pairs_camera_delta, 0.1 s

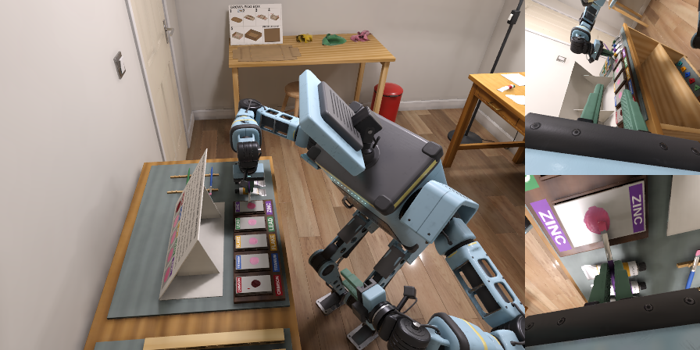R -52 54 1369, 0 65 76, -100 5 -5, 8. L 219 268 907, -42 -39 82, 23 83 51, 28. Base. Camera 972, -1 -78 -63

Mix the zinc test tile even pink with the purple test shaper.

R: position x=+5 y=-6 z=+7 rotation rx=+0.0 ry=-0.1 rz=+0.0 grip=-1 | L: position x=+0 y=+0 z=+0
